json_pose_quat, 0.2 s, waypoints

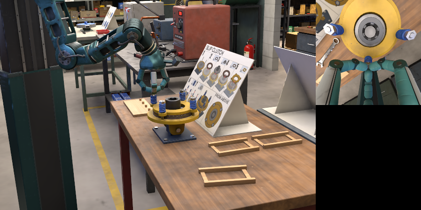R 375 240 147, 0 0 -100, -10 -99 0, 7, tips 0 -11 134, 10 6 135, -10 6 134. Base. Camera 1456 -641 529, -74 61 -29, 65 76 -4
{"arm": {"position": [0.375, 0.240, 0.147], "rotation": [0.001, 0.999, -0.052, 0.000], "gripper": 0.007, "thumb": [0.000, -0.011, 0.134], "index": [0.010, 0.006, 0.135], "middle": [-0.010, 0.006, 0.134]}, "base": [0.000, 0.000, 0.000]}

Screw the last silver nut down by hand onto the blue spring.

{"arm": {"position": [0.374, 0.240, 0.139], "rotation": [0.001, 0.958, -0.286, 0.000], "gripper": 0.011, "thumb": [0.000, -0.014, 0.137], "index": [0.011, 0.007, 0.137], "middle": [-0.012, 0.007, 0.137]}}
